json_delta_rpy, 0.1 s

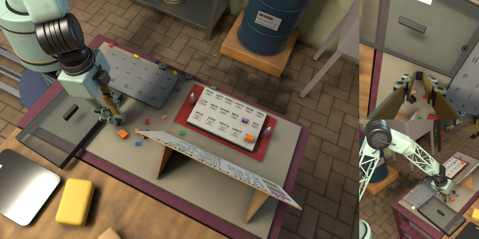R 661 -334 926, 26 5 -96, -17 98 0, 29. Base. Camera 1022 -716 1800, -16 47 -87, 89 44 8

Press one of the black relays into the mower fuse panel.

{}
